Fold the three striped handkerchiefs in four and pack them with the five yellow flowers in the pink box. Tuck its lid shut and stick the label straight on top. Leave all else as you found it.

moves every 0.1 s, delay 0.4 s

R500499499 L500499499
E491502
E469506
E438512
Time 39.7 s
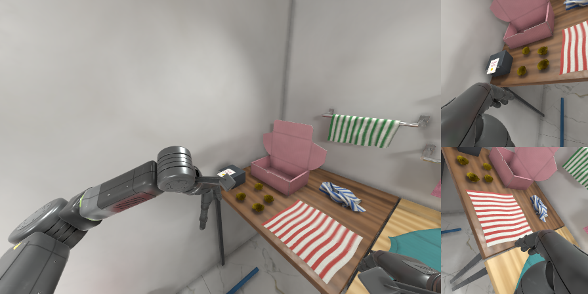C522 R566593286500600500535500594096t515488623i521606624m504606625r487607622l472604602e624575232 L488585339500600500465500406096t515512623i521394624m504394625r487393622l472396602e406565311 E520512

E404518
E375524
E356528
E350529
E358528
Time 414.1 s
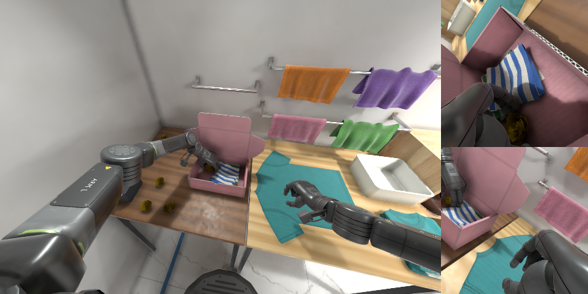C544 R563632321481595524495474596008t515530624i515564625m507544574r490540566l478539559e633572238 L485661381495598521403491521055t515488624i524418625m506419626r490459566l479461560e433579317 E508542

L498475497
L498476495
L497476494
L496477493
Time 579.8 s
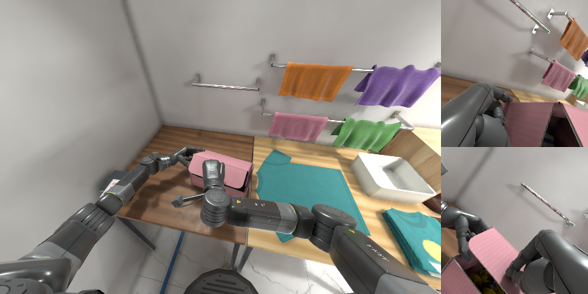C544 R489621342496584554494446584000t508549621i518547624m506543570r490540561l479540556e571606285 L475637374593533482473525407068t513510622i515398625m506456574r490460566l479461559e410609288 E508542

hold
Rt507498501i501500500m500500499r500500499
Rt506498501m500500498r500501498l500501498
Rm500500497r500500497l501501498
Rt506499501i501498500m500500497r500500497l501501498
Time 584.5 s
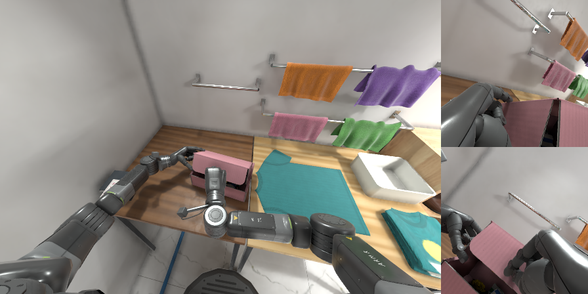C544 R491628346497569573498427569000t510551619i522545624m506544566r490542558l478541553e571610281 L475637375593533481473524407067t517509623i516398625m506456574r490460566l479461559e409609289 E508542

Rr500501499l500500499
hold
Rm500500499
Ri499499500r500500499
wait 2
Rt502498501i499499500
Rm500500501r499500500
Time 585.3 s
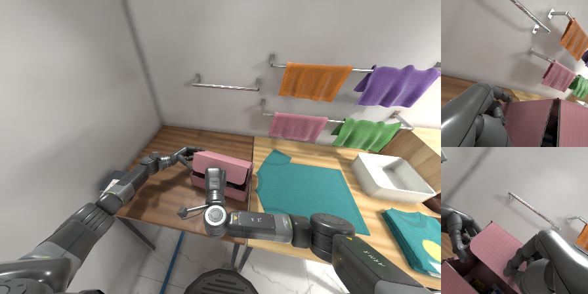C544 R491628346497569573498427569000t510551619i522544623m506545563r490543557l478541551e571610281 L475637375593533481473524407067t517509623i515398624m506456574r490460566l479461559e409609289 E508542

Rt502499501r500500501
Rt502500500i500498499
hold
Ri500499500
Rt502501500i500499500r499500499
Rm500500499
hold
Li499511502
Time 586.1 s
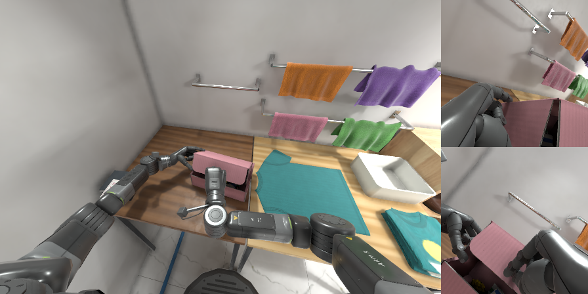C544 R491628346497569573498427569000t510550619i522544624m506545564r490543557l478541551e571610281 L475637375593533481473524407067t517509623i515398625m506456574r490460566l479461559e409609289 E508542

hold
Ri500499500
Rt502500500
hold
hold
Rt502500500
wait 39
Li498511502
hold
hold
hold
hold
hold
Li499511502
hold
Rt502500501
Li500511503
hold
hold
hold
Li499511502
hold
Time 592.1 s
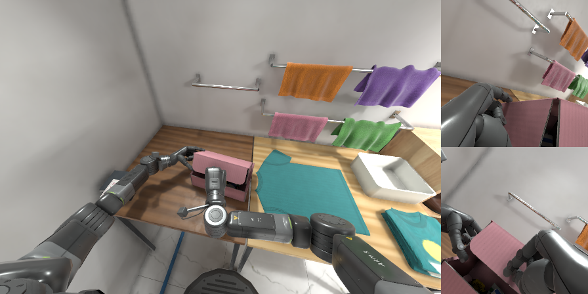C544 R491628346497569573498427569000t510551619i522544624m506545563r489543556l478541551e571610281 L475637375593533481473525407067t517509623i515398624m506456574r490460566l479461559e409609289 E508542

hold
hold
Ri499499499
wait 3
R500498499
R500497497i500499500
R499496495 L500499498500500500500
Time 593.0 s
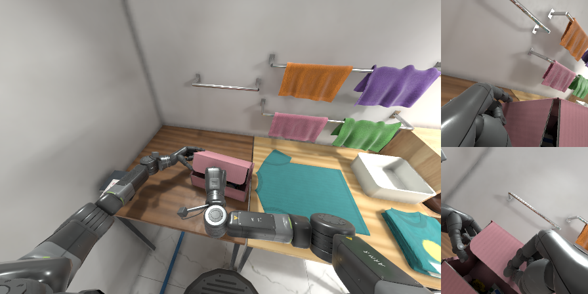C544 R491628346497569573498427569000t510551619i522544623m506545563r489543556l478541551e571610281 L475637375593533481473524407067t517509623i515398625m506456574r490460566l479461559e409609289 E508542

R499496495
R499496496 L501498498502500499500
R500496497 L501497498504500499500
R500496498 L500497498505500498500
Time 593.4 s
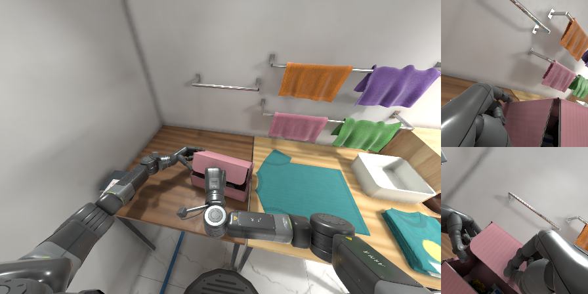C544 R491628346497569573498427569000t510551619i522544623m506545563r489543556l478541551e571610281 L475637375593533481473525407067t517509623i515398625m506456574r490460566l479461559e409609289 E508542

R501496499 L500496497505500498500
Rt503501500i499498499 L500496497505500498500t500499501
Rt503500501i498499500 L500495498506500498500t500499500
R501498499t504499501i498500500 L500496499505500498500i501506501
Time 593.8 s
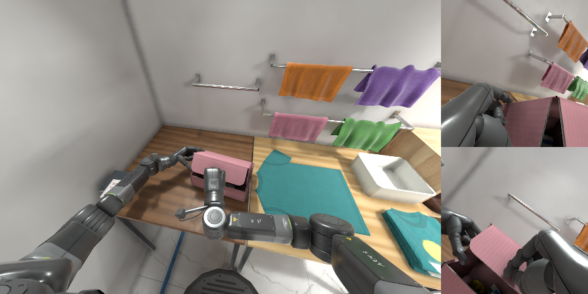C544 R490627344497569573498427569000t510551619i522544623m506545563r489543556l478541551e571610281 L474637374593532483473529408066t518509623i515400625m506456574r490460566l479461559e410610288 E508542

Rt504497503i498502501m500499501 L499496499504500499500
Rt504496503i498502501m500499502r500499502l501500501 L497496500504500499500
Rt504495503i498503501m500499504r500499504l501499503 L495495500504500499500i500501500
R501500500t505493503i498504501m500499506r501498505l501498505 L494495501504500498500
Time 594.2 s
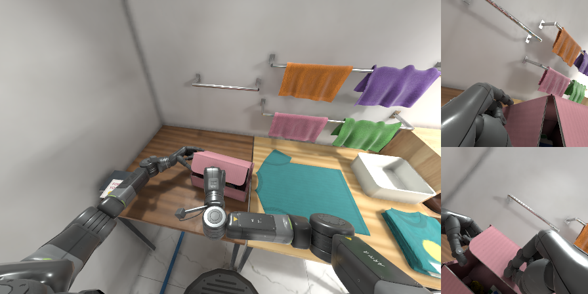C544 R490626344497569573498427569000t510551620i521544624m506545563r489543556l478541551e571610281 L474635374594530486474537410063t518509623i514405626m506456574r490460566l479461559e411611287 E508542

Rt506495503i499502501m500499507r500499505l500499505 L492495501503500498500i500497500
Rt506494503i498503501r500499504l500499504 L491496502503500499500i500490498
Rm500500504r500500503 L490496502504501499500i500489497
Rt507498502i499500500 L489495503504500499500t500500501i500491498
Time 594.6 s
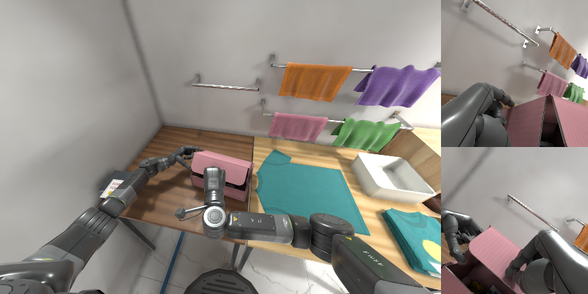C544 R490626344497569573498427569000t509550621i519547624m506544565r490542559l479541553e571610281 L473634374595530487475542413061t518508623i515407626m506456574r490460566l479461559e412612287 E508542

Rt507498502 L490496503503500499500t498502501
Rt507495502i500503501 L491496502502500499500t497504500
Rt506494502i500504501r500500501 L494497501502500499500
Rt506493502m500500501l500500501 L497498500
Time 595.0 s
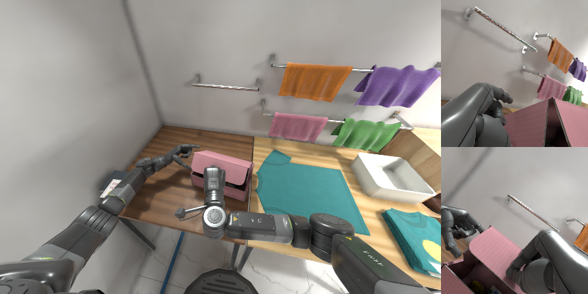C544 R490626344497569573498427569000t508549621i517547624m506543572r490541564l478539558e571610281 L469633375595528488476547415066t518508623i515397624m506456574r490460566l479461559e412611288 E508542

Ri500505501
Rt505494502i500505502m500500501
Rt505495502i501505502
Rt505496502l501500500
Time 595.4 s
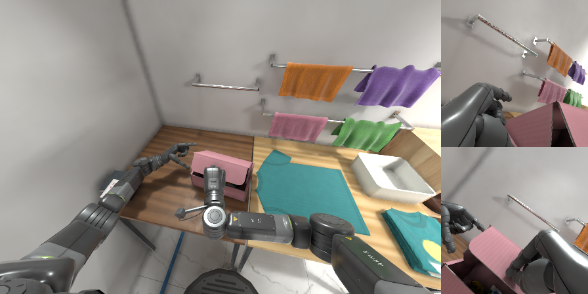C544 R490626344497569573498427569000t508549621i518547624m506543573r490541565l478539558e571610281 L465632376596527489477549416071t515511623i515394624m506456574r490460566l479461559e413610290 E508542

Rt504497501i501503501m500500499
Rt504497501m500500498r500500499l501500499
Rt504498501i501502501r500500498l500500498
Ri501502501m500500497r500500497l500500498
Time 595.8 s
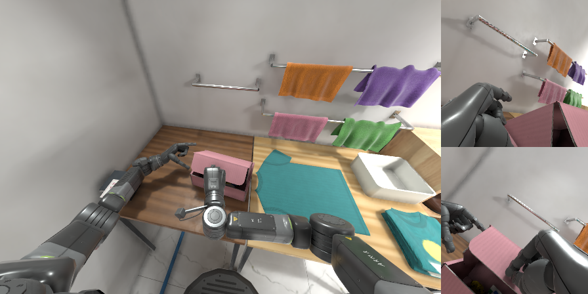C544 R490626344497569573498427569000t508548621i519547624m506543574r490541565l478539559e571610281 L465632376596527490477550416071t515512623i515394624m506456574r490460566l479461559e413610290 E508542

Rm500500497r500500497l500500498
Rt503497501l500501498
Rt503496501i500503501
hold
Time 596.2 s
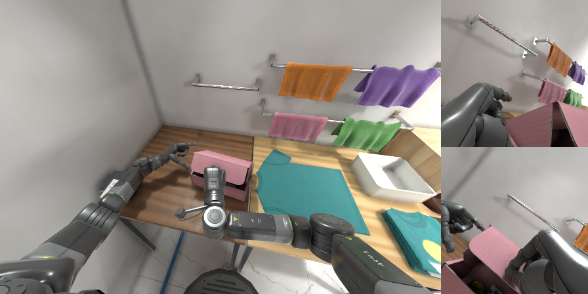C544 R490626344497569573498427569000t509549620i520547624m506543572r490541564l479539558e571610281 L465632376596527490477550416071t515512623i515394624m506456574r490460566l479461559e413610290 E508542

Rt504498501i500501500
Rt504500501i500499499m500500499r500501499
Rt504499502i499500500l500500499
Rt505500502i499500500m500500498r500501498
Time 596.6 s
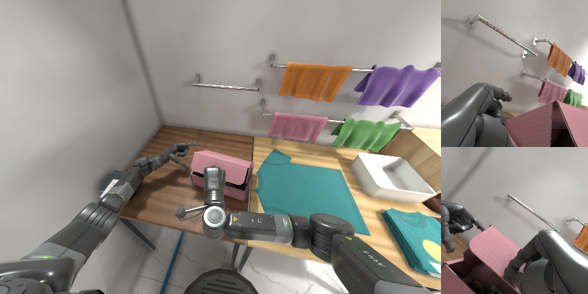C544 R490626344497569573498427569000t509548620i520547624m506544569r490541562l478540556e571610281 L465632376596527490477549416071t515512623i515394624m506456574r490460566l479461559e413610290 E508542

Ri499501501
Rt505498502i498502501m500500501r500499500l501500500
Rt505496502i498503501m500500503r500499503l501500502
Rt505495503i498504501m500500504r500499504l501499503
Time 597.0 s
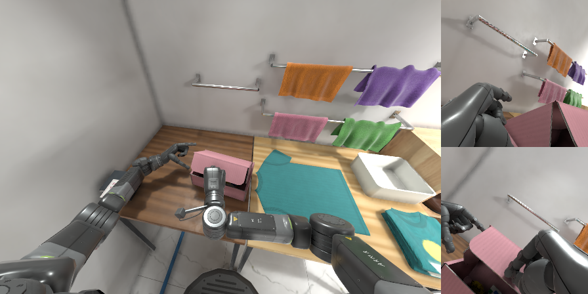C544 R490626344497569573498427569000t509548621i520545624m506544568r490542561l478540555e571610281 L465632376596527490477550416071t515512623i515394624m506456574r490460566l479461559e413610290 E508542

Rt506497502i500501501
Rt506494502i500504501m500500502
Rt505494502m500500502r500500502l500500501
Rt505498500i501501500m499500500r499500500l500501500
Ri501501501m500500498r500500498l500501499
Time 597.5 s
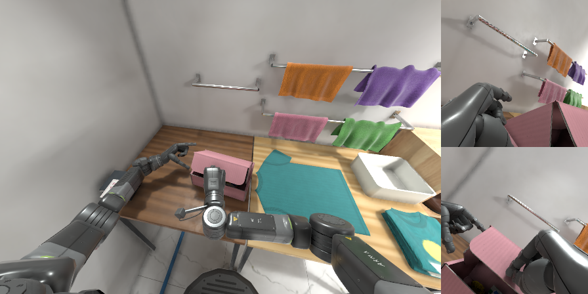C544 R490626344497569573498427569000t508548622i518547624m506544571r490541563l479539557e571610281 L465632376596527490477549416071t515512623i515394624m506456574r490460566l479461559e413610290 E508542

Rm500500497l500500498
Rt504498501i501502501m500500497r500500497l500500498
Rm500500498
Rr500501499
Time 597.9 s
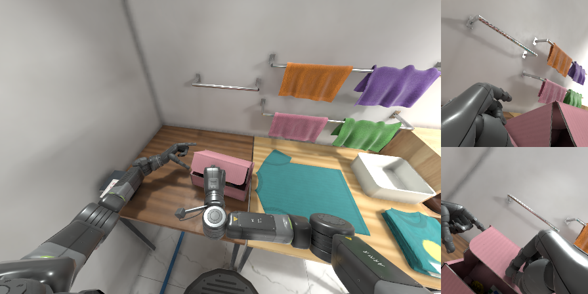C544 R490626344497569573498427569000t509548621i519546624m506544572r490541564l479540558e571610281 L465632376596527490477549416071t515512623i515394624m506456574r490460566l479461559e413610290 E508542

Rt503497501
hold
Rl500500499
hold
Lt500493502i500508502
Ri501503501 L501496500501501502500t500490502i500510502
L501494501502501503500t500492501i500509501
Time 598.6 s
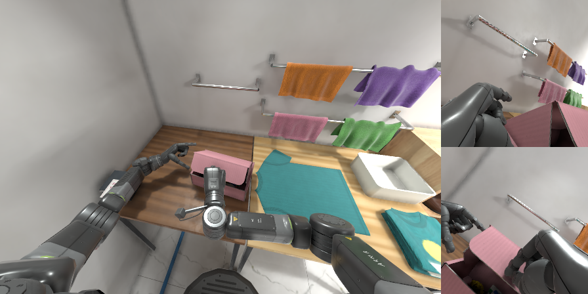C544 R490626344497569573498427569000t509548620i520546624m506544569r490541561l478540555e571610281 L465632376596527490477549416071t515512623i515394624m506456574r490460566l479461559e413610290 E508542

L502490502504502505500t500496500i500505500
L502488503505502506500t500497500i500504500
L503485504506502507500t500496500i500505500
Rt502497501 L503487504506502507500i500505500
L504486504507503507500t500497500i500505500
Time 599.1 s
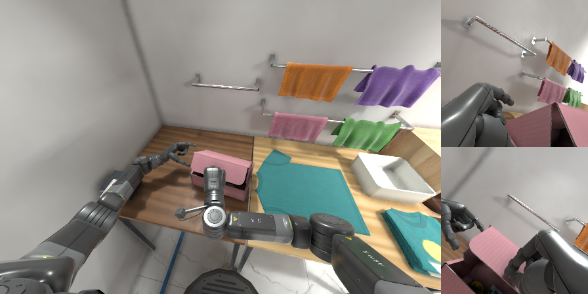C544 R490626344497569573498427569000t509548620i521546624m506544569r490541561l478540555e571610281 L465631377595530489475550417057t515503625i515405625m506456574r490460566l479461559e412609290 E508542

L504486503507503507500t500497500i500505500
Rt503500501i500499500m500500499r500500499 L504487503507503508500t500497500i500505500
Rt503498502i499501501 L504488503506502508500t500497500i500505500
Rt504499502 L504488503506502507500t500497500i500505500
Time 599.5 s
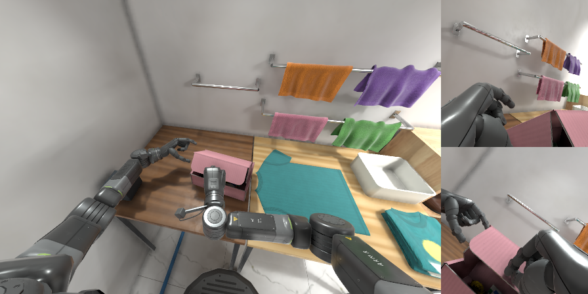C544 R490626344497569573498427569000t509548620i521547624m506544569r490541561l478540555e571610281 L466627379591539489468554422050t515499625i515411625m506456574r490460566l479461559e411607292 E508542

Ri498501500 L505489502507502507500t500497500i500505500
Rt505499502 L505490502507503508500t500497500i500505500
Rt505498502m500500501r500500501l501500501 L506491502506503508500t500497500i500505500
Rt505498502i499502501m500500502r500499502l501500502 L506490502506503507500t499497500i499505500
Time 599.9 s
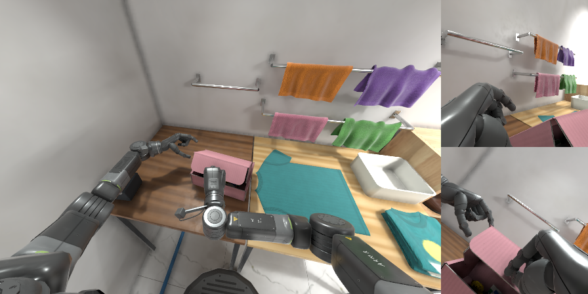C544 R490626344497569573498427569000t509548620i520546624m506544568r490541560l478540555e571610281 L467623380586549490459557429044t516495625i515417625m506456574r490460566l479461559e410604294 E508542

Rt505496502i498504501m500500504r500499503l501500503 L506492501507502507500t500497500i500505500
Rt505495502i499505501m500500504r500499503 L506492501507502508500t500497500i500505500
Rt505499501i501500500 L506494501506502508500t500496500i500505500
Rm500500499r499500500l500500499 L506494501506503507500t500496500i500505500
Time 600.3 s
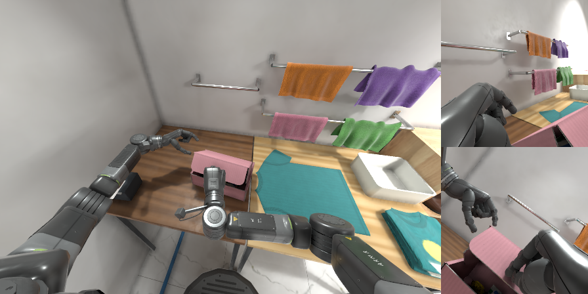C544 R490626344497569573498427569000t509548622i519546624m506544568r490541561l479540555e571610281 L469619381581558491451558436037t515492625i515423625m506456574r490460566l479461559e409601296 E508542

Rm500500497r500501498 L506495501507503507500t500495500i500505500
Ri500501500l500500498 L507495500507503508500t500495500i500505500
Rt504498500m500500498r500501498 L507497500506502508500t500495500i500505500
L508498500506502507500t500494500i500505500
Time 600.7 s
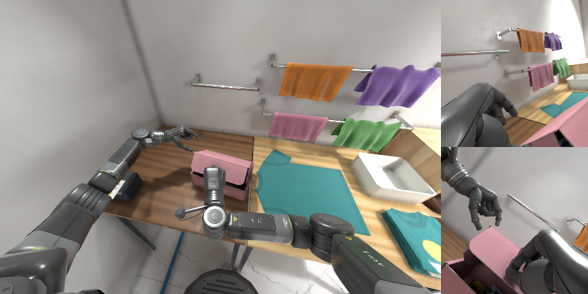C544 R490626344497569573498427569000t509548622i519547624m506543572r490540564l479540558e571610281 L471618382574567494443558442030t515488625i515429626m506456574r490460566l479461559e408598298 E508542

Ri501501501 L510498499507503507500t500494500i500506500
Rt504497501m500500499r500500499 L513498498507503508500t500494500i500506500
L514499498507503508500t500494500i501506500
Rt503497501l500500499 L516499498506502507500t500494500i501506500
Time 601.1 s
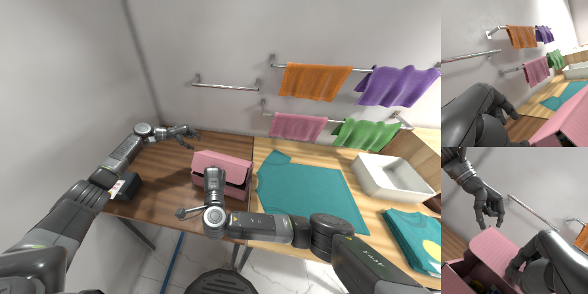C544 R490626344497569573498427569000t509548621i519547624m506544569r490541562l479540556e571610281 L473617383567574498435557450021t515482625i515435626m506456574r490460566l479461559e408596299 E508542

Ri500502501 L518500497506502507500t500494500i501506500
Rm500500501l500501500 L519500497507502508500t500494500i501506500
Rr500500501l500500501 L520501496507503508500t499494499i500505499
L520501496507503507500t499494499
